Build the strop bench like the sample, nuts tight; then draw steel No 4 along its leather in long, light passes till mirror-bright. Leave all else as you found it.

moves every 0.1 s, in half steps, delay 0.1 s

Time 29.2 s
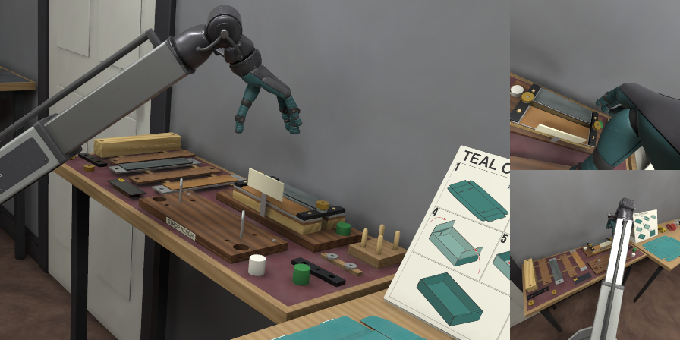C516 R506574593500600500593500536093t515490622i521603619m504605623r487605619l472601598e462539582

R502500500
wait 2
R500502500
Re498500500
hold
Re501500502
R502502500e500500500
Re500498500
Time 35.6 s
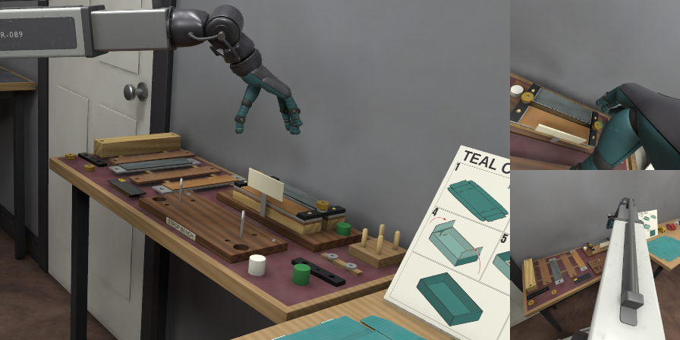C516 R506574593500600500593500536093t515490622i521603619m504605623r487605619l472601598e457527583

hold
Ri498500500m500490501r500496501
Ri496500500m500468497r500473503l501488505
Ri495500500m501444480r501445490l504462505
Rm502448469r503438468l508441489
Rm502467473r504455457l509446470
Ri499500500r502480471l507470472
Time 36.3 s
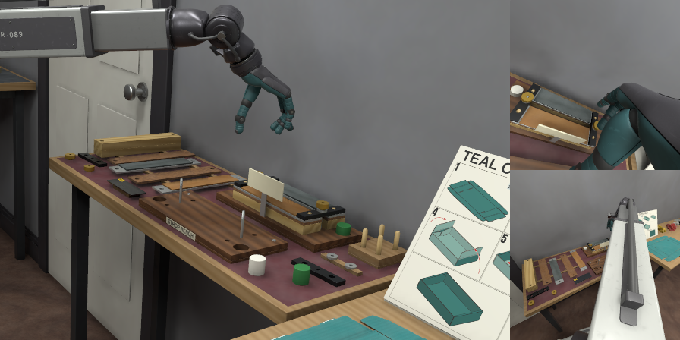C516 R506574593500600500593500536068t515490622i516603619m505543597r490538594l478543592e457527583

Rm501494492r501495489l504489480
Rm500496493r500499497
Rr500499497l502499496 B500499500
Rm500499497r500499495l501500497 B500494500
Rr500499497 B499487500
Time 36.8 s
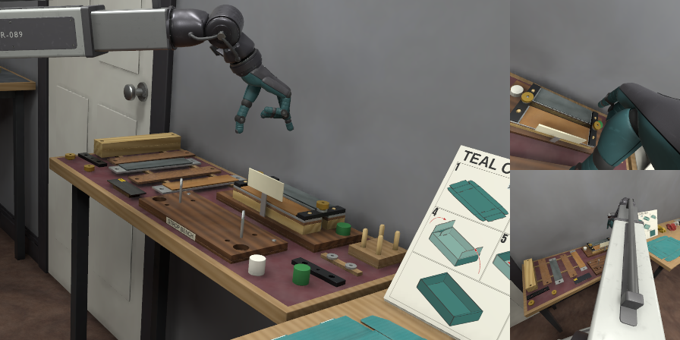C516 R506574593500600500593500536065t515490622i516603619m506536587r491532581l482532572e457527582

B499479500
B499471500
B499463500
B498457501
B498451501
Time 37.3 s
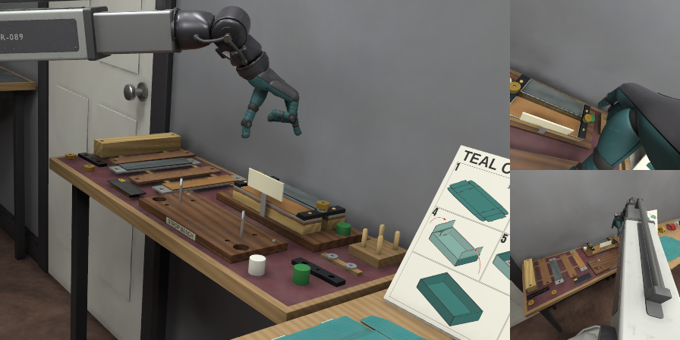C516 R511574579500600500593500536065t515490622i516603619m506536587r491531579l482533570e463527566

B498445500
B498440500
B498437501
B498434501
B497432500
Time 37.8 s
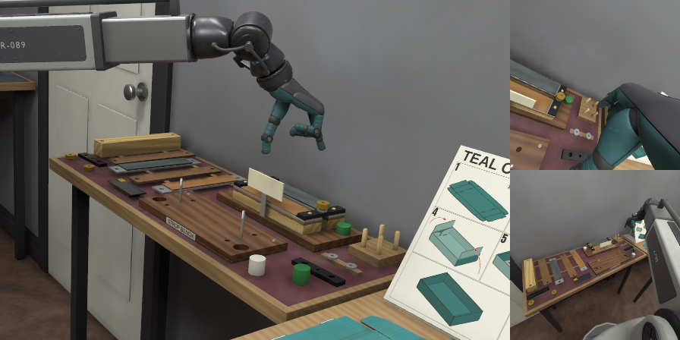C516 R522574546500600500593500536065t515490622i516603619m506536587r491531579l482533570e474527536

B497430500
R500500498 B497430501
B498431501
B498433500
B497435500
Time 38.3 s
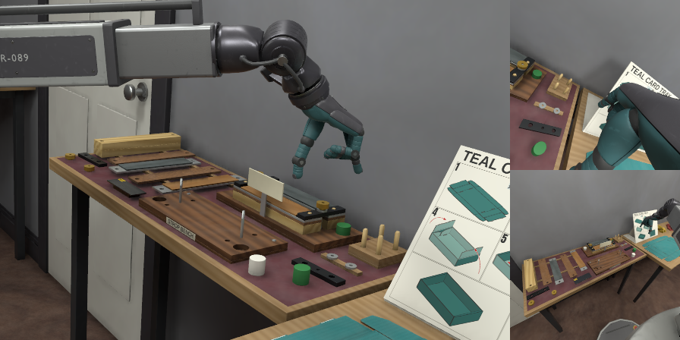C516 R534574514500600500593500536065t515490622i516603619m506536587r491531579l482533570e486527501

B497438500
B498442501
B498448501
B498454500
B499460500
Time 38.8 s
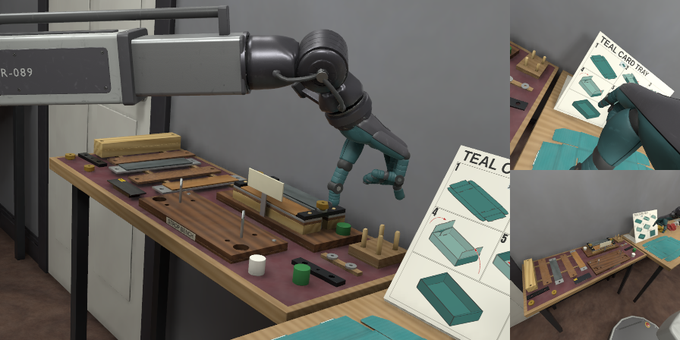C516 R544574485500600500593500537065t515490622i516603619m506536587r491531579l482533570e496527473

B499467500
B499474500
B499482500
B500490500
hold
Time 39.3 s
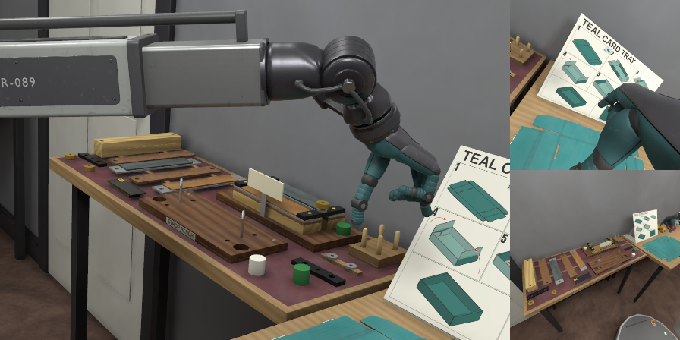C516 R549574471500600500593500537065t515490622i516603619m506536587r491531579l482533570e500527461

hold
hold
hold
hold
R503504521500494500500t500503500i500497501
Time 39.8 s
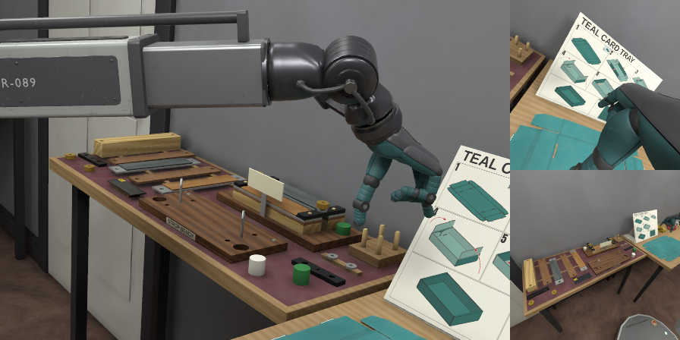C516 R549574471500600500593500536065t515490622i516603619m506536587r491531579l482533570e500527461

R503510546500486500500t500507500i500494502
R500514566500478500500t500510500i500492502
R496516581500474500500t500511500i500490502
R489518592500470500500t500510497i499491498
R482522601500466500500t500511490i500491494
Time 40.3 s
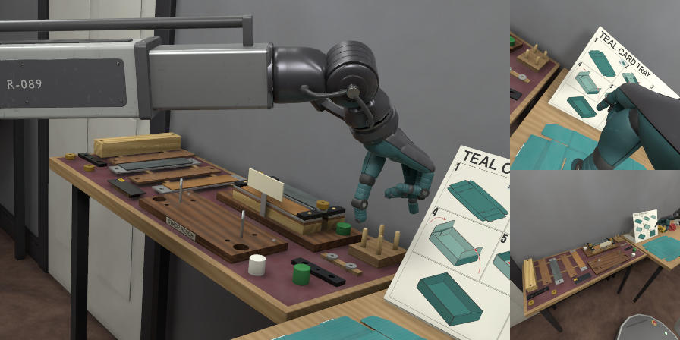C516 R548577487500600499585500552048t515502622i516593621m506536587r491531579l482533570e502530472

R483522605502464500500t500510487i500491489
R487522606502464500500t501509488i501491486
R500522605502466500500t501509492i501490490
R513522604502468500500t501509495i501490495
R523522603502468500500t501510496i501490498
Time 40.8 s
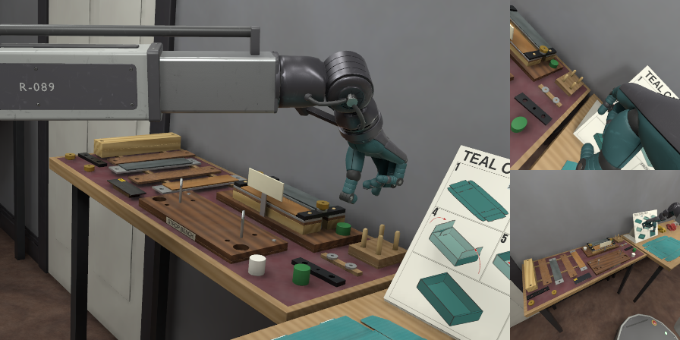C516 R545583515500600500564500577024t516518607i516578606m506536587r491531579l482533570e507535491

R530524601500470500500t501511498
R537526598500470500500t501504499i501494499
R542530595502472500500t501502500i501495500
R542536593502472500500
R539544590502474500500t500501500
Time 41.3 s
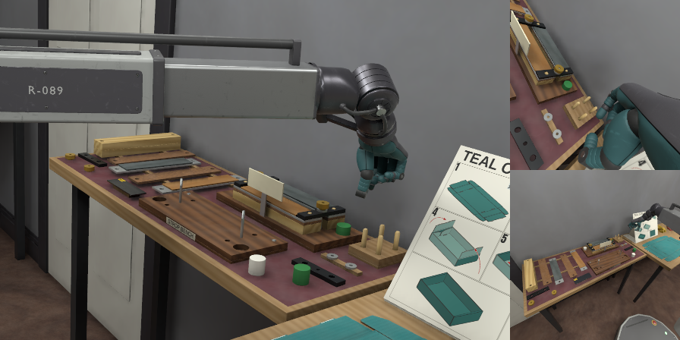C516 R554590542500600499541501591010t518527604i518567605m506536587r491531579l482533570e524541512

R531552582502476500500t500503500
R523562572500478498500t499501499i500497499r500500499
R514562551500484498500t500506497i501491496m500499497r501499496l501499498
R507560531502490500500t500500499i500499500m500500501r500500499l500500501
R502548515t500500501i499503501m500500501l500500501
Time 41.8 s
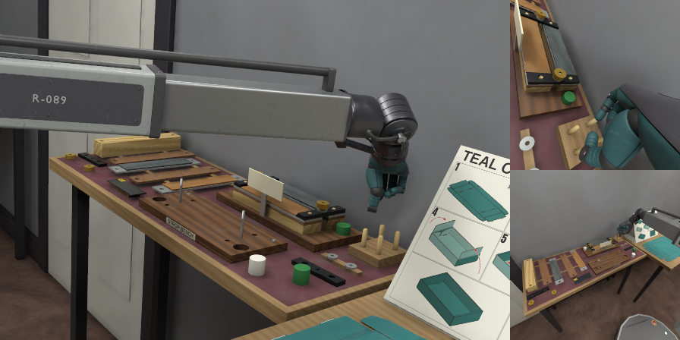C516 R560605561500600499522501598002t517531603i519561603m506536585r491531577l482532569e535555526

R502534507i499505502
R502516500
hold
hold
R500500500
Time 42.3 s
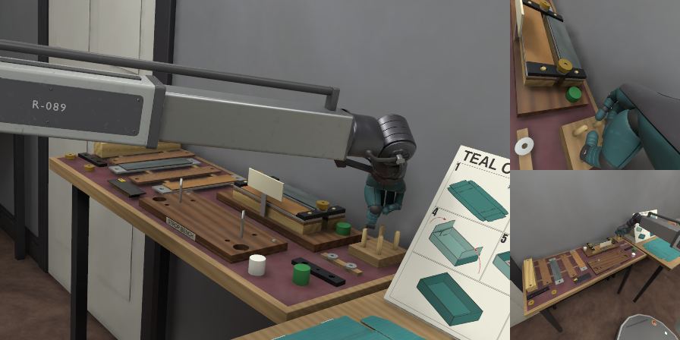C516 R561612562500600500521500598006t517530604i518565605m506536587r491531578l482532570e535559527

R500502500
R496510499500498500500
R492520500
R494528500
R498530500
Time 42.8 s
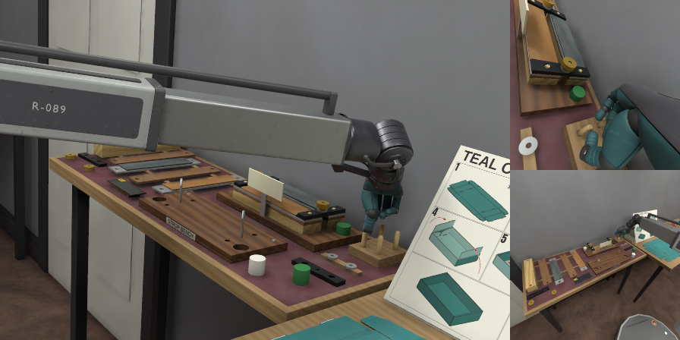C516 R559616562500600500520500598006t517530604i518565605m506536587r491531578l482532570e534562527

R500524498
R500518498
hold
R500502500
Rt500502500i500498500
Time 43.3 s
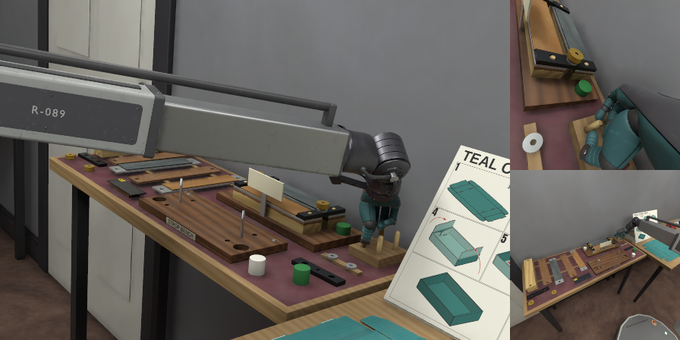C516 R559620562500600500520500598005t517530604i518565605m506536587r491531578l482532570e534566527

Rt500505500i501495499
hold
Ri501495499
Rt500502500i501495499
Rt500502500i500495499
Rt500501500i500499500
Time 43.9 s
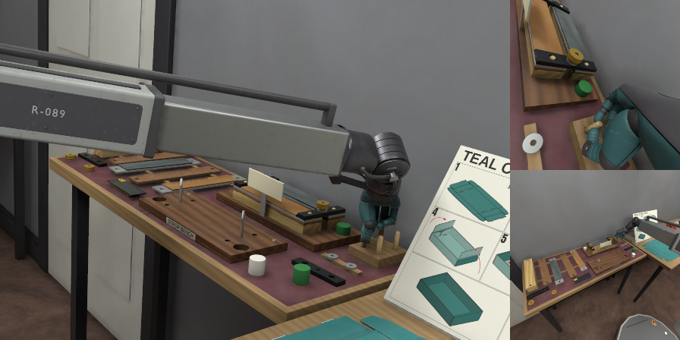C516 R559620562500600500520500598000t517535605i519557604m506536587r491531578l482532570e534566527

Rt500501498i500498499m500500499r500500499l501500500
Rt501504496i501495496m500498496r500499496l501500497
Rt501506495i501493495l502499496
Rt501506497m500498496r500499496
Rt500507497i501492496m500498496r500499496l502500496
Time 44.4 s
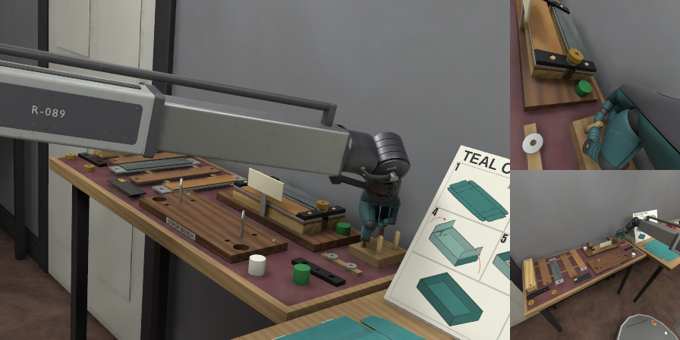C516 R559620562500600500520500598000t518537603i519557603m506534583r491531575l483531566e534566527

Rm500498496r500499496l501500496
Rm500499496r500499496l501499496
Rm500499496r500499496l501499496
R500498498m500499496r500499496l501500496
R500486498i502492495m500499496r500499496
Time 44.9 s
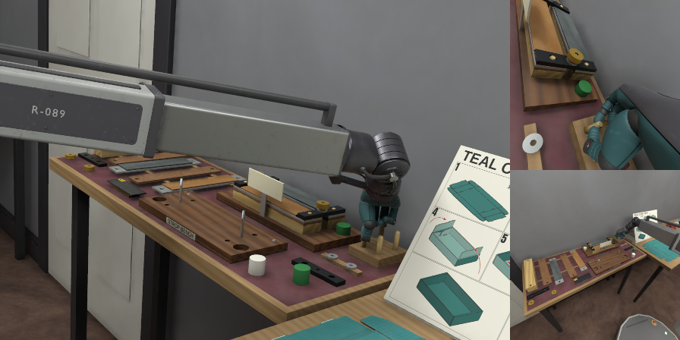C516 R559620562500600500520500598000t518537604i519556603m507532577r491529570l484530560e534566527

R500470500m500499496r500499496l500500498
R498454501m500500496r500500496l500500498
R488442505
R467434516
R446436525m500501498r500500497
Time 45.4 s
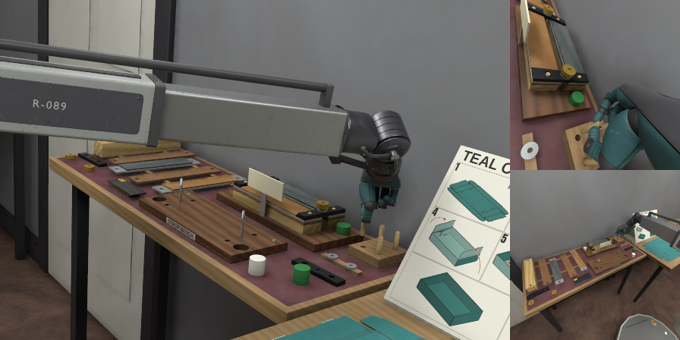C516 R556607564500600500520500598000t517537604i521556603m507532572r492529566l483531556e530555528

R426450531
R409468532500500500500
R403480531
R402488529
R402496529
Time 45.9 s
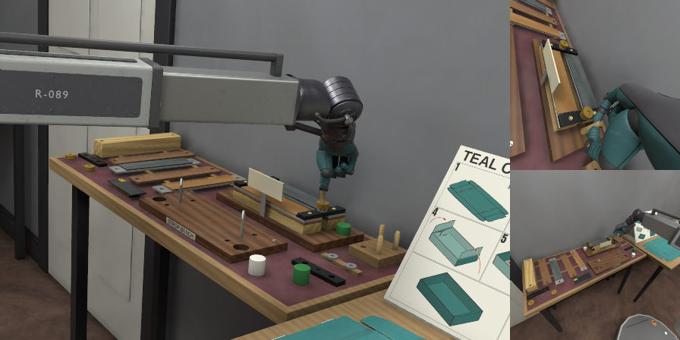C516 R532598572501600500520500598000t517537604i521556603m507533570r492528565l483531556e507547535

R401502532
R402506537
R405506542
R410508551
R417508559
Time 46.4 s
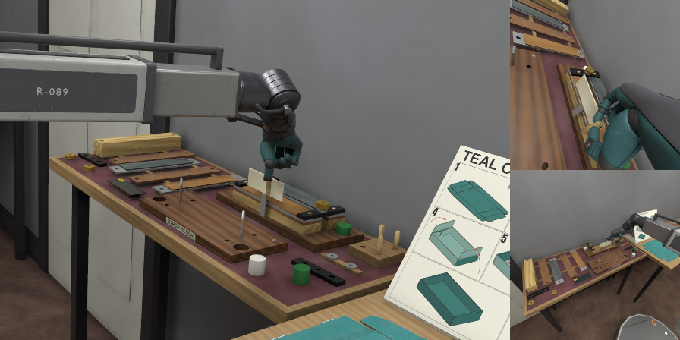C516 R506599583500600500520500598000t517537604i521556603m507533570r492528565l483531556e482548543

R421508567
R426510572
R429512575
R431512575t502506496
R433520568
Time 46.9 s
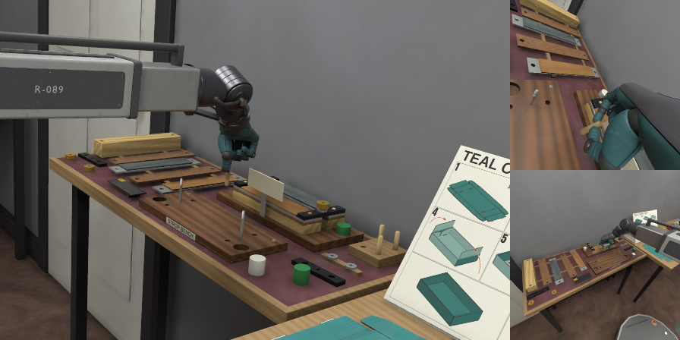C516 R485602603500600499520500598000t518537604i521556603m507533570r492528565l483531556e465550559

R436530558
R448540540
R465544524
R485540511
R495532503
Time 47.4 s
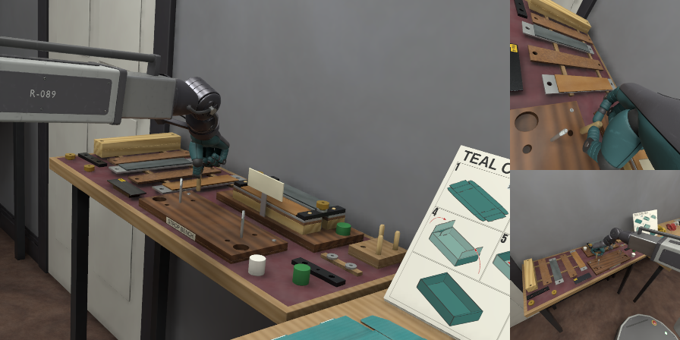C516 R473612613500600500520500598000t518537604i521556603m507533570r492528565l483531556e455559567

R500518498
hold
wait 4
R504500499
hold
hold
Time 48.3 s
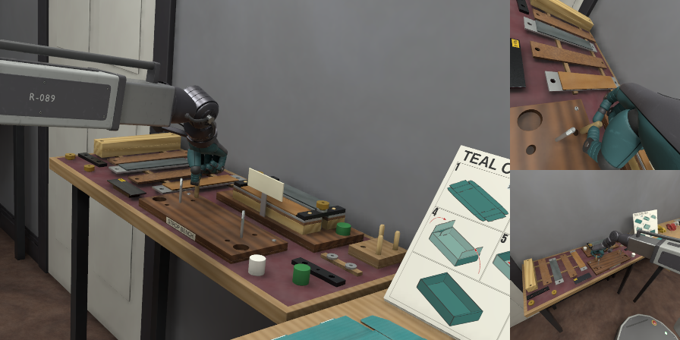C516 R473615613500600500520500598000t518537604i521556603m507533570r492528565l483531556e455561567

hold
R499500498498500500500
R495500497494500499500
R492502498491500496500
R492502498493500496500
R496504499494500499500
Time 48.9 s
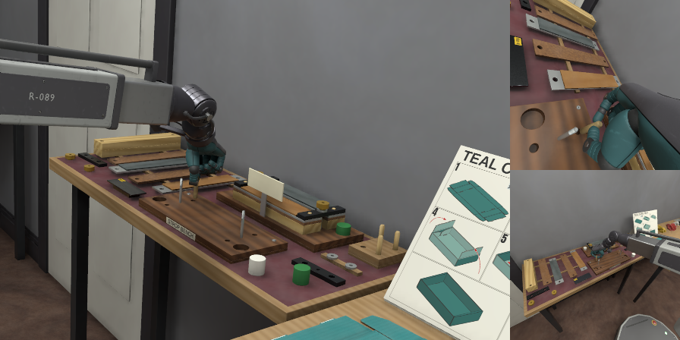C516 R472615613502600495520504598000t518537604i521556603m507533570r492528565l483531556e452560568

R498506500
hold
R500502498
R502502499
R502504499
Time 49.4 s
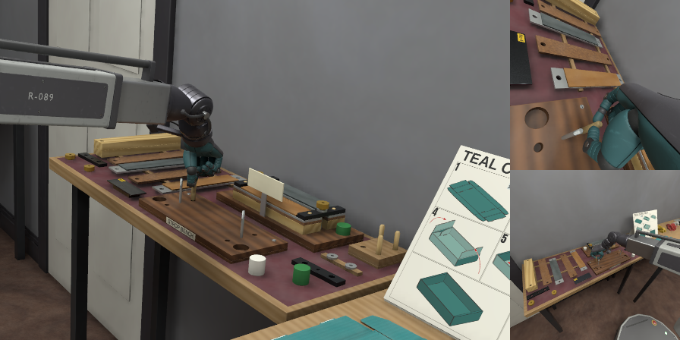C516 R471616613503600493520506598000t518537604i521556603m507533570r492528565l483531556e452561569

hold
R502502499
R502502499
R502502499
R500502498
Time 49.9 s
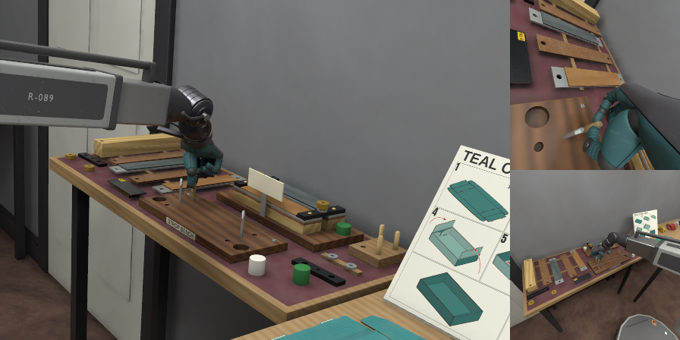C516 R471617613503600493520506598000t519537604i521556603m507533570r492528565l483531556e452561569

R500504498
hold
R502500499
hold
hold
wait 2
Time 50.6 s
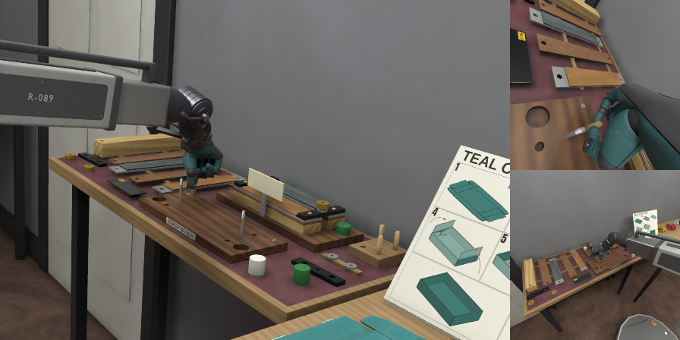C516 R471617613503600493520506598000t519537604i521556603m507533570r492528565l483531556e452561569

hold
R502500500t501508495i500492495
R503502503t502509495i501491495
R503504503
R501504494
R501504490t499509495i497492495
R502502499t499507497i497495497m500500499
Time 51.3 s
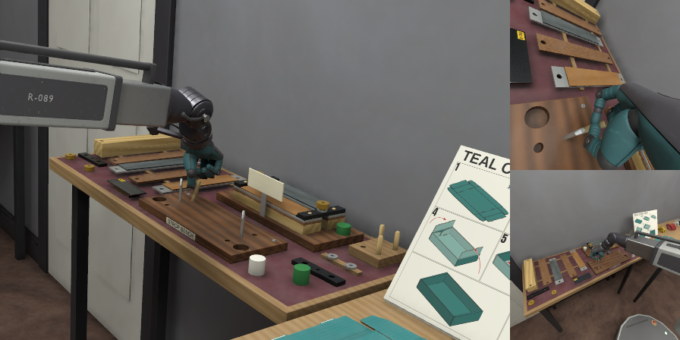C516 R471618612503600493520506598000t519541602i524551601m507533570r492528565l483531556e452562569

R504502507t500508496i498494496
R501500496i499493495
Rt501508496i499492495
hold
Ri501492495
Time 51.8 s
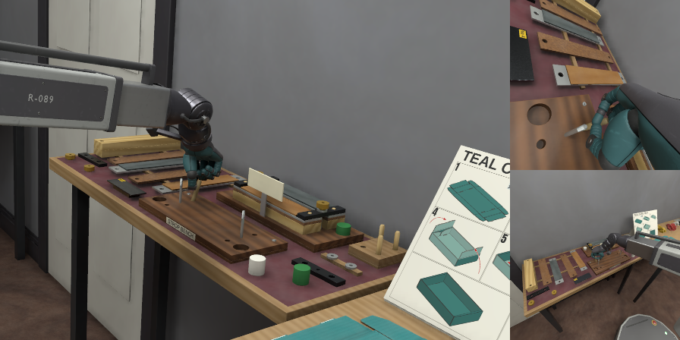C516 R471618612503600493520506598000t517542602i521551601m507533570r492528565l483531556e452562568

hold
R502498500t502507495i501494494m500500501l500500502
R501498504t501501498i501501498m500500503r500500502l500501504
R500500508t500491501i499511502m500502508r500502510l500501511
R500500506t500486503i498516504m500501513r500502509l499501512
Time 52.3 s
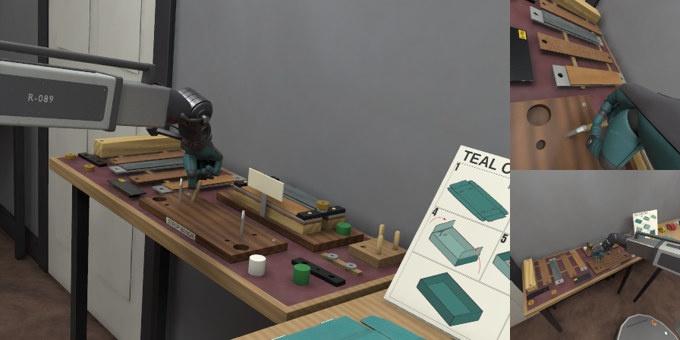C516 R471618613503600493520506598000t517542602i521553601m507533572r492528566l483531558e452562569

R501500504m500502512l499501510
R503500505m499503509r500501503
R505498505499500504500t500498499r499501503
R508498502497500512500t500499499i499500500l501501502
R509498498495500521500t500500499
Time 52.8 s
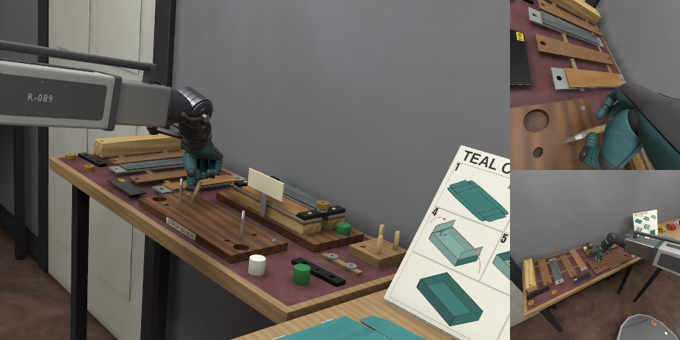C516 R471618614500600493520507598009t517528604i518568605m506536586r491531577l481532570e454562571

R511498499494502525500r500500501
R511498499495502526500
R511498499496502522500
R507498498496500516500
R504498499498500510500
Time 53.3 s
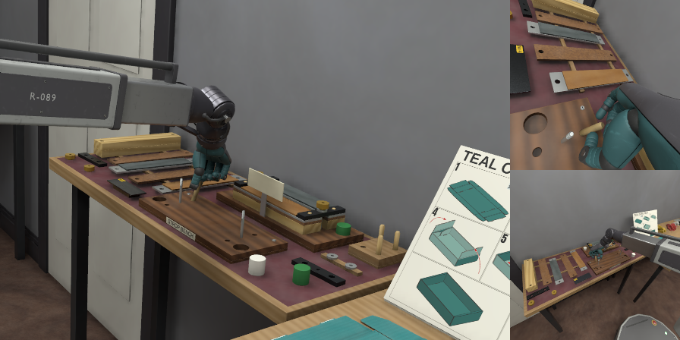C516 R472618614480597488519516597009t517528604i518568605m506536586r491531578l482532570e464561574

hold
R502500499500500500500
hold
R502500499500500502500t500501500i500499500
R505502497498500510500t500502499i500499499r500500499
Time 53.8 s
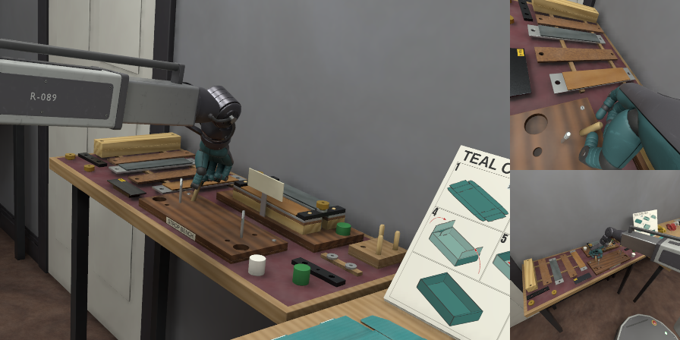C516 R472617614477597487518517597008t517529604i518567605m506536586r491531578l482532570e466561575

R507502498497500514500t500500501i500501500
R504502499498500510500t501500500i500501500
Rt500503499i500497499m500499499r500499498l501500499
Rt501506497i501493497m501498496r500499496l501499496
Rt500501500i500500501m500500501r499500500l500500501
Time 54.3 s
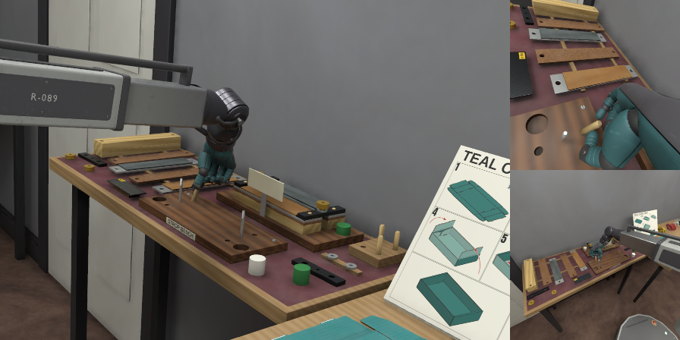C516 R473618614471595486517520596003t518532603i518565604m506535585r491531577l482532569e469562575

Rt500502501i500499501m500501502r500500501
Ri500498501
hold
Rt500503500i501496499
Rt500503500i501496499
